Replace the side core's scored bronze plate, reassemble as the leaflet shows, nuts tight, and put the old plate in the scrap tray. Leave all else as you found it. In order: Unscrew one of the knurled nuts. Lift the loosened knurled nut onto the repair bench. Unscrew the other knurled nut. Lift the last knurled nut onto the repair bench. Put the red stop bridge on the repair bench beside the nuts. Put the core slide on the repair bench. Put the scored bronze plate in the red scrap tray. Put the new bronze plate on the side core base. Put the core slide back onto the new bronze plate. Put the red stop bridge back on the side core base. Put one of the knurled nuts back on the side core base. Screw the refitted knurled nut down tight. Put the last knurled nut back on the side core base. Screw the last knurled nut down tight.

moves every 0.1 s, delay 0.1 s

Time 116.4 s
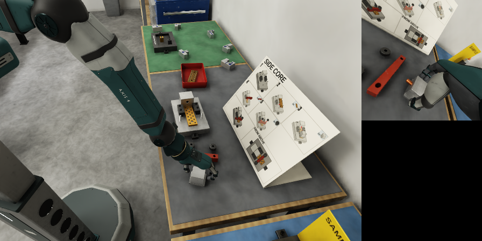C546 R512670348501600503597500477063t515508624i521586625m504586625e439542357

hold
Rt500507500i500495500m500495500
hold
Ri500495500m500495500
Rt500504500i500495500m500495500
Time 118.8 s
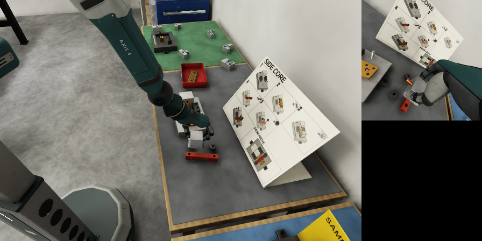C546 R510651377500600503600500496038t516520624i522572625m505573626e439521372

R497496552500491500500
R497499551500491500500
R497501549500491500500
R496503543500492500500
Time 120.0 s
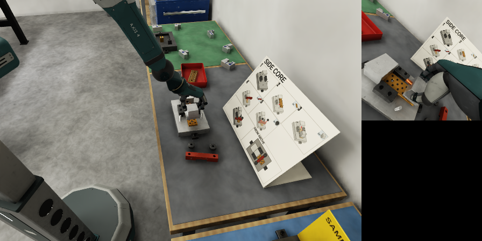C546 R508653413499600503598500519038t516520624i522572625m505573626e437525392

R499509501495493499500
R499512502495492499500
R500511502496494499500
R499508502498497499500
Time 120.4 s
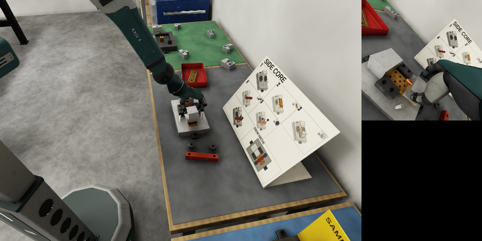C546 R508658414500600497596501528038t516520624i522572625m505573626e437528393

R499504502
R499501503
R499499504501500500500
R499498504
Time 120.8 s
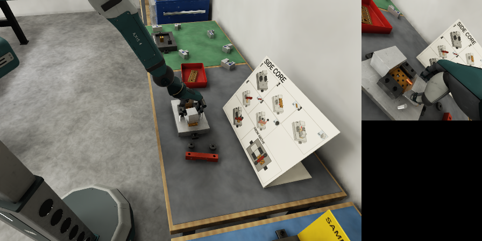C546 R508660415501600497596500529038t516520624i522572625m505573626e437531393

R499498503
R501498502
R502498501
R502498500
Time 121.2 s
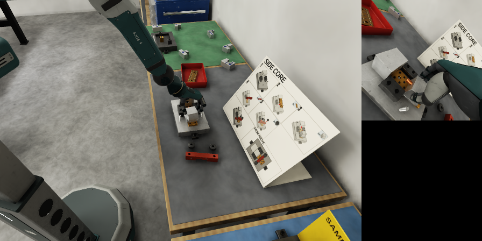C546 R508660416501600497596500529038t516520624i522572625m505573626e437532394

R502498500t504538486i499476493
R501498501502503500500
R501498501504506501500
R500498502505507501500
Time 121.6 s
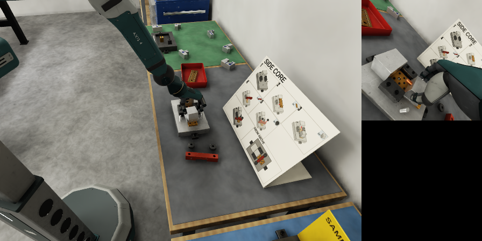C546 R508660416500600499596500527038t515519624i522572625m505573626e437532394

R499498503505506501500
R499498504504505500500
R498498506504504500500
R497498509503503500500
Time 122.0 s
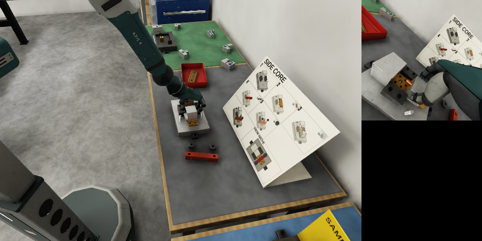C546 R507660418499600505598500519038t515519624i522572625m505573625e437532394

R497498512502501501500
R497498513502500501500
R497498513
R498498511502500500500
